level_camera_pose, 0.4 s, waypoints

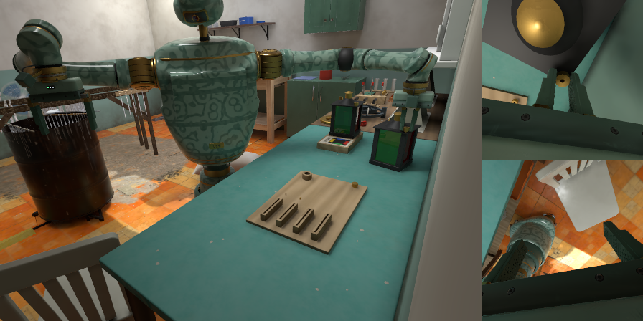R -465 184 687, 0 100 0, -98 0 -17, 110. L 555 308 899, 0 100 0, 85 0 -53, 18. Base. Camera 477, -2 41 91, 100 6 0
R384546422500600500402500483110 L639577475500600500585500447018 B500500500

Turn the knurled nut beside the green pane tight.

L639577475500600500540500409000
